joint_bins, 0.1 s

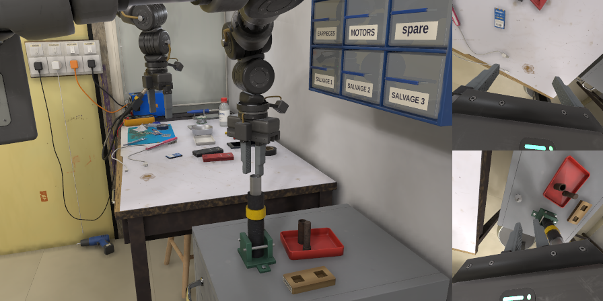R joints 97 10 -116 84 -66 10 149, 558 -109 169, -1 0 -100, 27 -96 0, 24. L joints 108 41 -119 97 -71 11 144, 541 344 237, 0 0 -100, 0 -100 0, 110. Torso joints 745. Base. Camera 72 -749 460, 52 80 -29, 83 -55 -3

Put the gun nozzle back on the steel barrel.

121 121 124 115 133 129 119 56 128 128 128 128 128 128 128 255 128 128 128 128
